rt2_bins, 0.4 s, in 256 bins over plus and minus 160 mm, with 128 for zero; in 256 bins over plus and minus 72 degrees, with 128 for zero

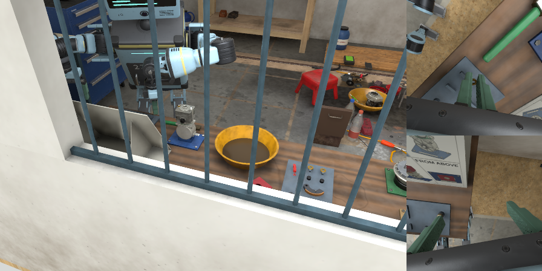R 495 -284 167, -1 -1 -100, 0 -100 1, 110. L 442 45 59, 0 -1 -100, 97 23 0, 9. Base. Camera 1686 266 846, -80 0 -60, 0 100 -1

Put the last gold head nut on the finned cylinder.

0 128 128 128 128 128 128 0 164 170 184 128 128 135 255 128 128 128
